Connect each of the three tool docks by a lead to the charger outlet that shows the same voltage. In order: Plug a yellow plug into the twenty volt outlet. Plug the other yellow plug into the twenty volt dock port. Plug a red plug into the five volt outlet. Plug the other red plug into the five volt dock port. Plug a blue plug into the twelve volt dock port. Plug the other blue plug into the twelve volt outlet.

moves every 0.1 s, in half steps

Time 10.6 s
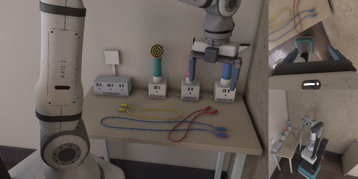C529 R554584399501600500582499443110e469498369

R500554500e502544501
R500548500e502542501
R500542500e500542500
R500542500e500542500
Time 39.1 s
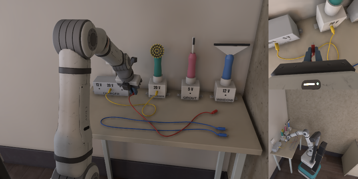C529 R491643497519589542592499460011e460542396

R394516528500482502500
R414522537500480502500
R439526544500478500500
R470526544500480500500
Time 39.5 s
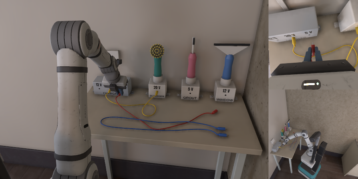C529 R474648505513589544596499474011e456544402

R490520535500484502500
R501510520
hold
hold
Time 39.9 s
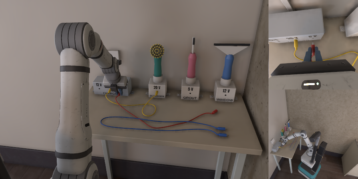C529 R474650509509589545598500479011e457546407

hold
R504500509
R507500519
R507500521
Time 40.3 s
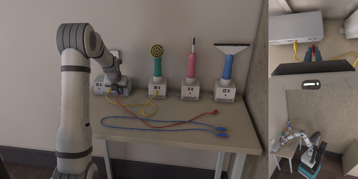C529 R475651512509589545598500479011e457547408

R507500519
R505498519
R505498521
R506500525
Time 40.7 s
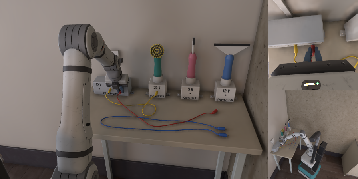C529 R476650514509589544598501479011e458548411

R507500529
R506500523
hold
hold
R504498516
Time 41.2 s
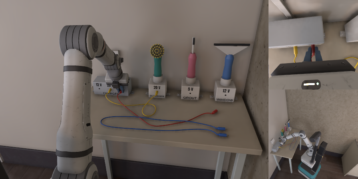C529 R476651515509590543598500479011e458549413

R502498510
R500498502
R499498496
R499498496503500497500
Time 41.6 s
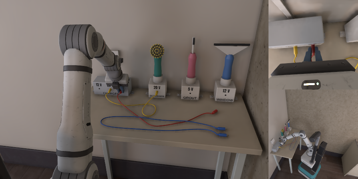C529 R476651515509589545598501479011e458549411

hold
R499498496500500500500
hold
hold
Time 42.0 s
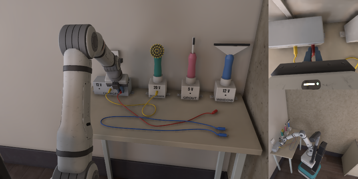C529 R476651515510589545598500479011e458548411

R500498498500500500517
R500498500
hold
hold
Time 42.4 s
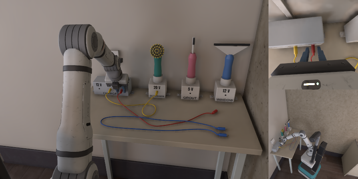C529 R476650515510589545598500479028e458548411

R500500500
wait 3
R498486490500506500500
R501474477500512500500
R522466462500518500500
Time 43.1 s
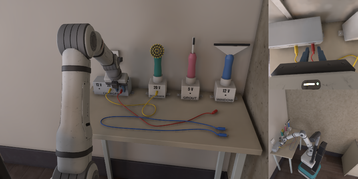C529 R476648513512588545597500475028e457547409

R551470455500522500500
R579482454500522500500
R597494458500518500500
R605500460500518500500
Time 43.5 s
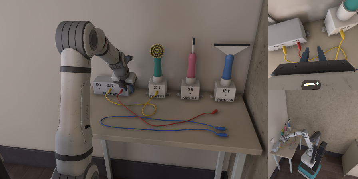C529 R488644505517588543592500462028e460544402

R607504459500518500500
R607504459500518498500
R608502461498518499500
R607502459498518500500
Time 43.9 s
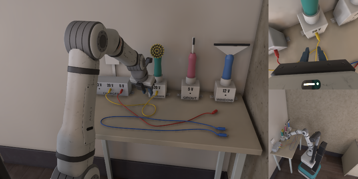C529 R514644495524589540586500449028e467544400

R605502460500518500500
R605502460500518498500
R606500462500518498500
R607502459500518500500
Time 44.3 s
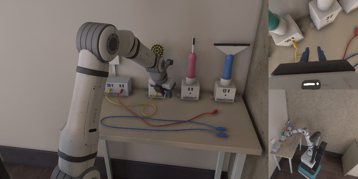C529 R537645487528589536579500438028e475546399

R607502459500518500500
R607502459500518498500
R606502462500518498500
R605504460500518500500
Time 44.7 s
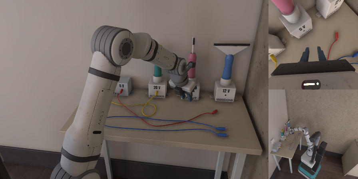C529 R560645479533589532570500428028e485549399

R605508460500520500500
R598516464500520498500
R585522467500518498500
R564520476500514500500
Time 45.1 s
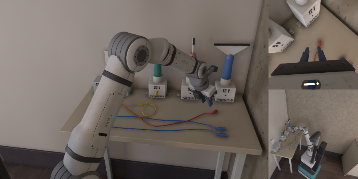C529 R578648472537589528561500420028e495555401

R543516483500510500500
R521508493500506498500
hold
hold
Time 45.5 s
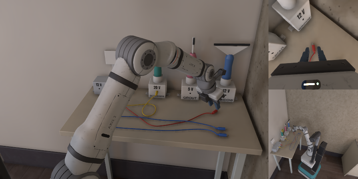C529 R586651469539589525555500417028e499557401

hold
R500504500500494500500
R502512500500490500500
R503524497500488500500
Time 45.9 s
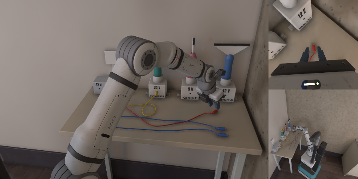C529 R586652469538589527558500419028e499558401

R502532500500486500500
R502530500
R500526500
hold
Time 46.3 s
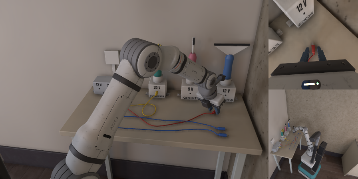C529 R587658469536589529563500422028e502560402

R500504498
hold
R500500500500500500472
hold
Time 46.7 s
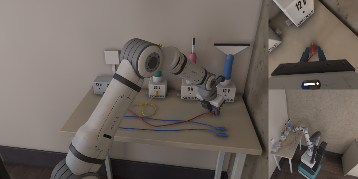C529 R587659469536589529563500422028e502560402

hold
hold
hold
hold
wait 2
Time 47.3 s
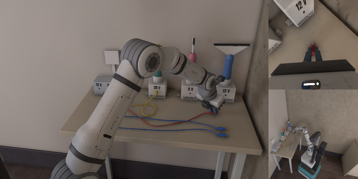C529 R587659469536589529563500422011e502560402

R500486500500494500500
R496474501500490500500
R487466505500482500500
R477466514500476500500
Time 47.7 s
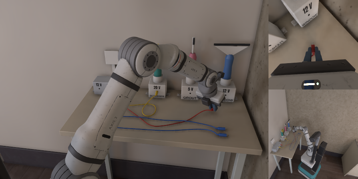C529 R585654469533589532570499429011e501558401

R460472522500470500500
R444478530500466500500
R436484534500466500500
R436484534500466502500
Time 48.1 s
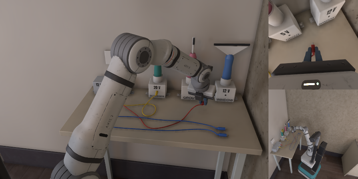C529 R573649476525589539585499448011e496555400

R438488534500464502500
R443490537500464502500
R459498543500468500500
R476508545500472500500
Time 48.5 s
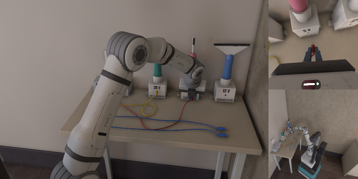C529 R564648483516589543595499468011e493554401

R490514542500480500500
R499514531500488500500
R502508516502494500500
hold
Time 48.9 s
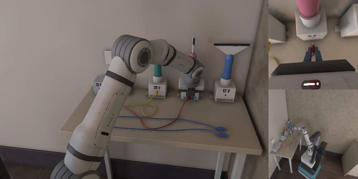C529 R562651490511589545598499478011e496558405

R500498500
hold
R502500501
R504500509
